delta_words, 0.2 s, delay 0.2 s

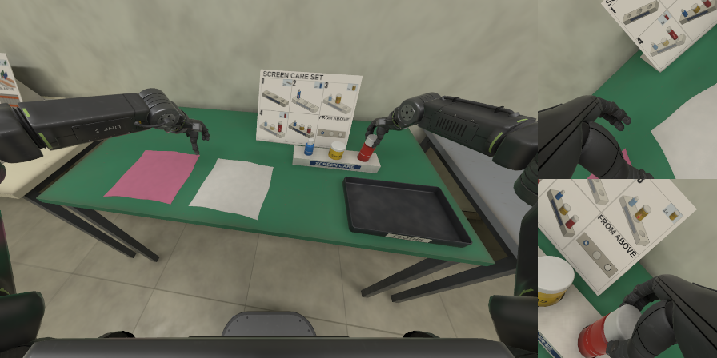R 382 408 546, 0 100 1, 0 -1 100, 35, tips 13 14 104, 20 61 105, 5 62 106, -9 36 47, -18 35 43. L -230 382 491, 0 100 1, -14 1 -99, 63, tips 13 -2 105, 20 -77 105, 5 -77 105, -9 -34 56, -18 -33 50. Base. Head 0 49. Camera 535, 0 75 66, 100 0 0

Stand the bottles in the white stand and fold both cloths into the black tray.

R left 1 down 12 close 15t501519496i499491498m500490497r500500500l500500500 L right 0 tipaway 0 open 1t500500500i500501500m500500500r500500500l500500500 B500500500
